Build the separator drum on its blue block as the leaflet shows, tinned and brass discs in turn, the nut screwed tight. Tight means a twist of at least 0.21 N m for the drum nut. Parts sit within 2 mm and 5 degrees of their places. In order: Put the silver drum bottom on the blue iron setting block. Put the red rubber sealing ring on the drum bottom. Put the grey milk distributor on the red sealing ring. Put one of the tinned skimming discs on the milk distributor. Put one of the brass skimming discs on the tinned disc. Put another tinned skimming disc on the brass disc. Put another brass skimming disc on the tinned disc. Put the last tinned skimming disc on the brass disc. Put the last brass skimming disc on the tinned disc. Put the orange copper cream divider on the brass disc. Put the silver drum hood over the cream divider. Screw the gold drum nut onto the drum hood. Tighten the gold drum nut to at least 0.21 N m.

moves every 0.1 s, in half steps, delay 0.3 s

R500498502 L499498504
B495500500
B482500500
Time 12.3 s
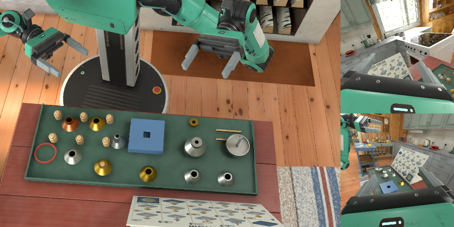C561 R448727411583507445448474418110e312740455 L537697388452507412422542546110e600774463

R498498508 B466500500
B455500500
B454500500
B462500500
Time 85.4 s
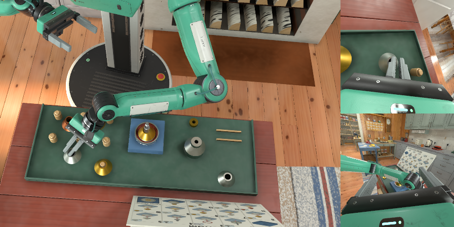C561 R452727433583507445448475418110e317740477 L438798370442569456420463547009e555775427

hold
L502500500
L502498500
L502494500
L502492502
L500490502
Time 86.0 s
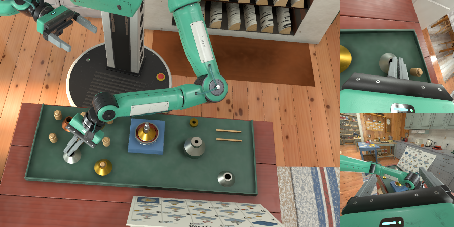C561 R452727433583507445448475418110e316740477 L438798371442569456420462546004e555775427

L500488502
hold
hold
hold
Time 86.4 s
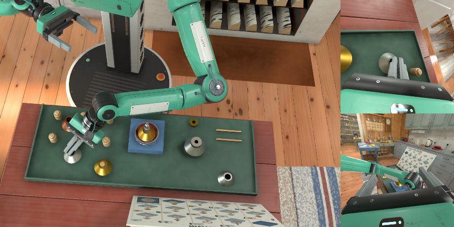C561 R452727433583507445448475418110e316740477 L438797371442569456420462546004e555775427

L502484502
L501468504498502500500
L498460510500510500500
L496460520502522500500
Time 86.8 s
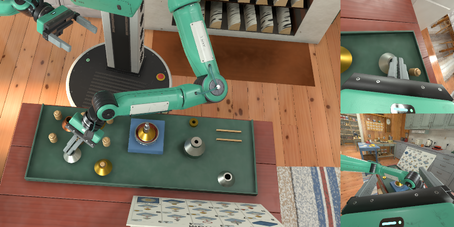C561 R452727433583507445448475418110e317740477 L438796370442569456420462546004e555775426

L495464534502530502500
L494470546501536504500
L492480554503538505500
L492486556503538503500
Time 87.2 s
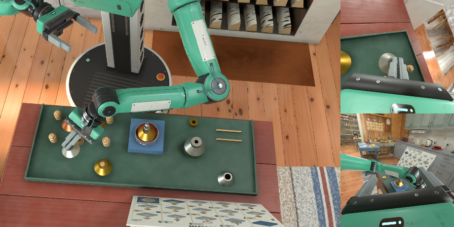C561 R452727433583507445448475418110e317740477 L437788373438569463425462554004e556771425

L493494558503538503500
L493498558503536503500
L494504556503536503500
L494508556503538503500
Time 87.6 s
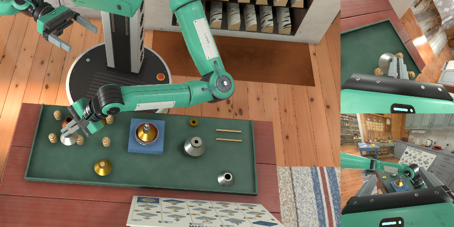C561 R452727433583507445448475418110e317740477 L435785384429568482443459571004e559768425

L496516554503538503500
L498520549502534502500
L498524538502528502500
L498524526502522502500
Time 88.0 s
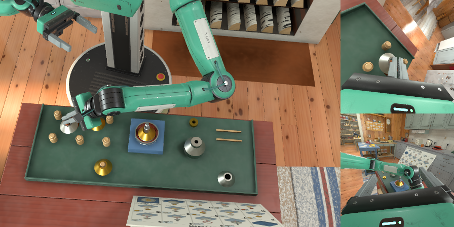C561 R452727433583507445448475418110e317740477 L434786394425567501462456582004e560769425

L499522514
L501518506500504500500
hold
L500502502500500500510
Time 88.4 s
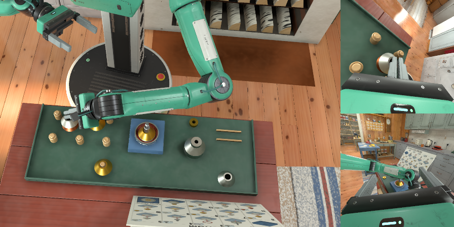C561 R452727433583507445448475418110e317740477 L433791402426565517481455587004e559772426

L500500502500500500506
hold
hold
hold
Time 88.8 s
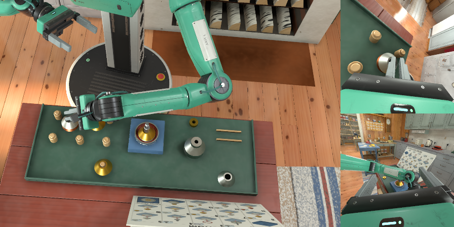C561 R452727433583507445448475418110e317740477 L433793402426565519482455587013e559773427

L500490502498500500500
L502484500497500497500
L502486498485502493500e499476485
L503494497476502489500
L503496497468502485500
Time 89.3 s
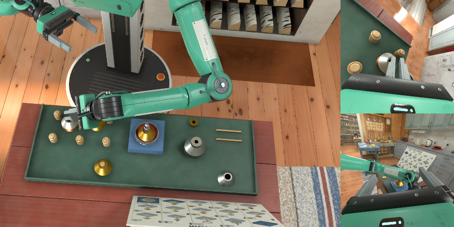C561 R452727433583507445448475418110e317740477 L433793402426565519482455587010e559773427

L503498497467502483500
L501496494465502482500
L501498494465502482540
L501498496472502486540
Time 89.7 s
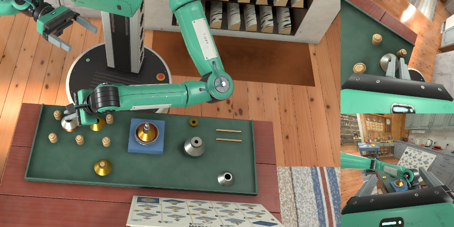C561 R452727433583507445448475418110e317740477 L434791401433574507480473594010e559768424

L500498498480502489540
L502500500489500494535
hold
hold
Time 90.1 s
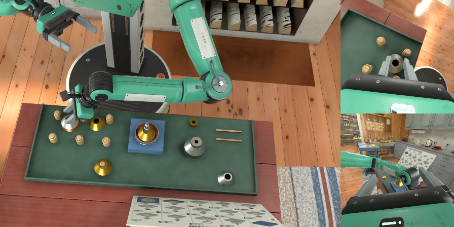C561 R452727433583507445448475418110e317740477 L434791400442581491480496598044e556763421

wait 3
L500508502
L498520502
L498530500
L500530500
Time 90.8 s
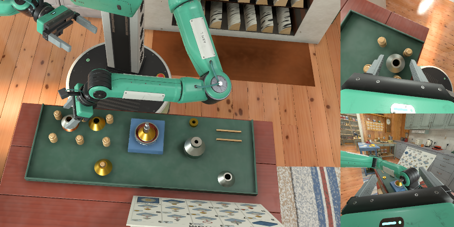C561 R452727433583507445448475418110e317740477 L434791400443582488480500598068e556762420

L502522502
L502512502
L502506502
hold
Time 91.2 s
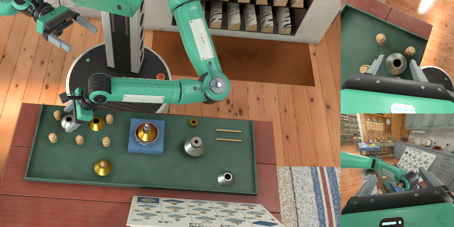C561 R452727433583507445448475418110e317740477 L434797400443582489480500598068e555765421

L500498502
L500498502500500500460
L500498502500500500460
L502498502500500500460
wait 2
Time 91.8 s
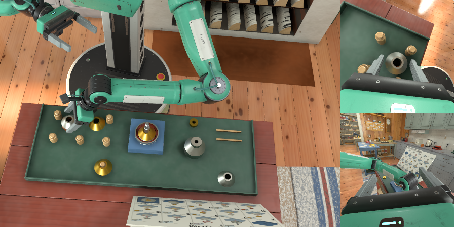C561 R452727433583507445448475418110e317740477 L434799400443582489480500598068e556766422

L500498500500500500460
L500498500500500500490
L500498502500500500490
L500498502500500500490
hold
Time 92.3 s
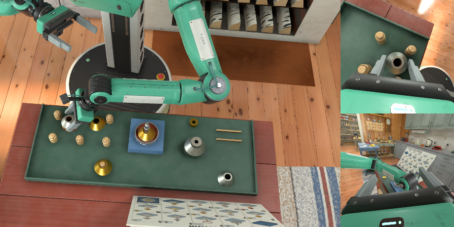C561 R452727433583507445448475418110e317740477 L434799400443582489480500598056e556766422

hold
L502498502
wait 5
L502498500
hold
hold
hold
L502482502
L503468503
L514458501498498500500
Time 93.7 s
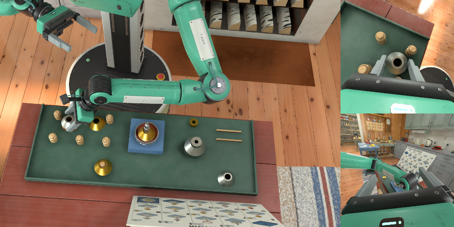C561 R452727433583507445448475418110e317740477 L434799400443582489480500598056e556766422

L529458496500492500500
L551456491500478500500
L568458488500468500500
L579460486500462500500
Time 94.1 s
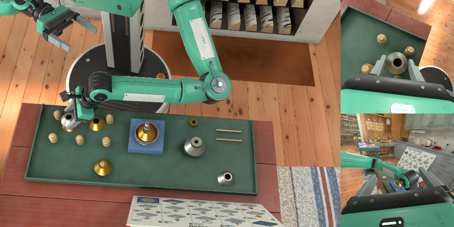C561 R452727433583507445448475418110e317740477 L435794400444582488479500598056e556764421

L581464485500460500500
L583466485500460500500
L583468485500460500500e556472526
L583470485500460500500
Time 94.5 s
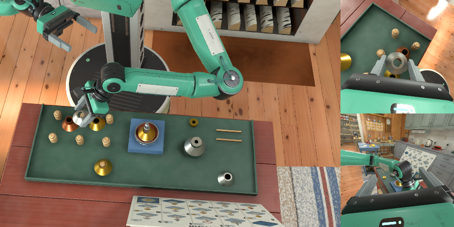C561 R452727433583507445448475418110e316740477 L448785397447582477460500592056e567760424

L583470487500462500500
L585472488500462500500
L587474486500460498500
L587476486500460498500
